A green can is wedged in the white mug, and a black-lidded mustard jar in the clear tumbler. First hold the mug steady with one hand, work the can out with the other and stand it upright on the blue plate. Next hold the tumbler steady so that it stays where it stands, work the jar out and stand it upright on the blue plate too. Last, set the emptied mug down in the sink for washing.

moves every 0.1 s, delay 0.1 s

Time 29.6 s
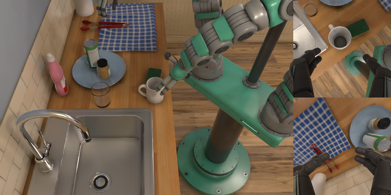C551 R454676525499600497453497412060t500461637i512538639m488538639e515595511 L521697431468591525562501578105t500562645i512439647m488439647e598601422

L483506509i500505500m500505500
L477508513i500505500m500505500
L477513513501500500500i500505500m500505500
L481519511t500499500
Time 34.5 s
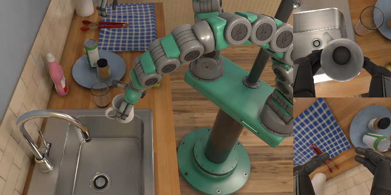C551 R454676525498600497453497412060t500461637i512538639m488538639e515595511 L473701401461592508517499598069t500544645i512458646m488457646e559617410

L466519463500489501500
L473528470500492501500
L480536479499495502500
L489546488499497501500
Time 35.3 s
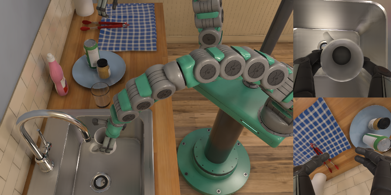C551 R454676525499600497453497412060t500461637i512538639m488538639e515595511 L456731382460592500499499600069t500544645i512458646m488457646e540641396

L502550500
L501539501
L501530501
L500520500
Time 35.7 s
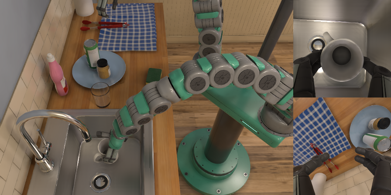C551 R454676525499600497453497412060t500461637i512538639m488538639e515595511 L456751382460592500499499600069t500544645i512458646m488457646e535652395

L501514500
L501508501
hold
L500501500
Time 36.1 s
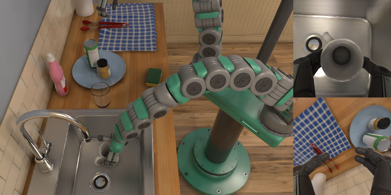C551 R454676525499600497453497412060t500461637i512538639m488538639e515595511 L456758382459591500499500600069t500544645i512458646m488457646e534656395

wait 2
Lt500473495i500522497m500523497
Lt500491500i500508500m500508500
Lt500501500i500499500m500499500
Lt500501500i500499500m500499500
Lt500501500i500498500m500498500
L500501500t500501500i500498500m500498500
Lt500504500i500494500m500494500
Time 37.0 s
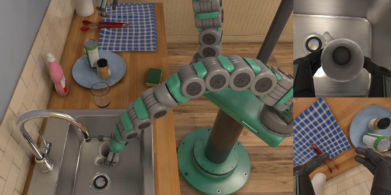C551 R454676525499600497453497412060t500461637i512538639m488538639e515595511 L456758382459591500499500600074t500547645i512456646m488455646e534656395

Lt500510500i500490500m500491500
Lt500508500
Lt500504500i500495500
hold
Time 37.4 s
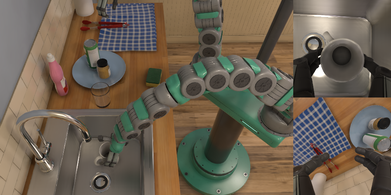C551 R454676525499600497453497412060t500461637i512538639m488538639e515595511 L456758382459591500499500600090t500555645i512448647m488448647e534657395

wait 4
L501498500
L501494500
L502486500
L503478501
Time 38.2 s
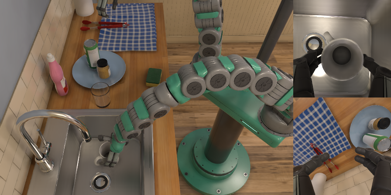C551 R454676525499600497453497412060t500461637i512538639m488538639e515595511 L456757382459591500499500600092t500555645i512446647m488446647e534656395

L504469501
L506461502
L507453501
L508448502
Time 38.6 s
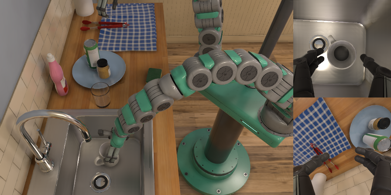C551 R454676525499600497453497412060t500461637i512538639m488538639e515595511 L458745382459591500499500600092t500555645i512446647m488446647e538647397

L510447502
L511444502
L516446502
L522449504
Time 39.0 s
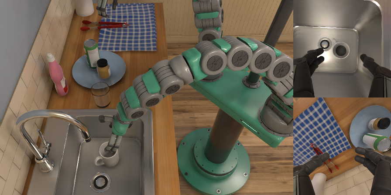C551 R454676525499600497453497412060t500461637i512538639m488538639e515595511 L462722383459591500499500600092t500555645i512446647m488446647e546632400

L528451505
L532456506e532469515
L532459506
L528466505
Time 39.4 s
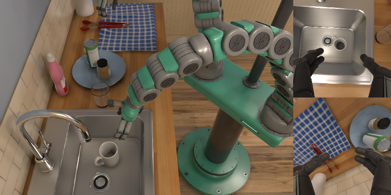C551 R454676525499600497453497412060t500461637i512538639m488538639e515595511 L474702385459591500499500600092t500555645i512446647m488446647e559618405

L521475504
L513486502
L506493500
hold
